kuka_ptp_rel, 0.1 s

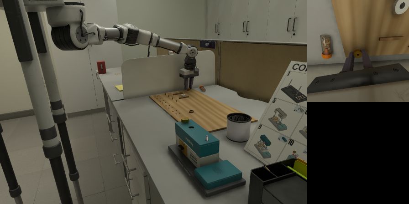R joints -46 90 114 58 85 73 68, 850 249 29, -2 14 -99, -99 -17 0, 24. Torso joints 650. Base. Camera 263 -887 382, 28 90 -32, 94 -32 -7

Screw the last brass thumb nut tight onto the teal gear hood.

PTP_REL {A1 -0.09, A2 0.23, A3 -0.08, A4 0.19, A5 -0.08, A6 0.17, A7 -0.05}
GRIP(19.7)
